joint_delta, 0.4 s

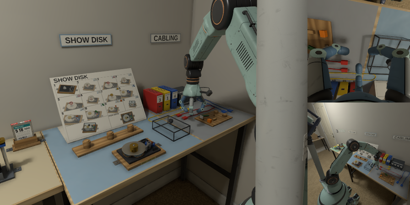R joints 25 30 90 4 56 -96, 450 -225 81, -9 3 -100, 37 93 -1, 49, tips 0 -33 133, 28 16 133, -28 16 133. Torso joints 212. Base. Camera -146 457 464, 75 -56 -35, -60 -80 0

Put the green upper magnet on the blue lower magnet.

R592635266503621263500t500500500i501500500m500500500 B500500500
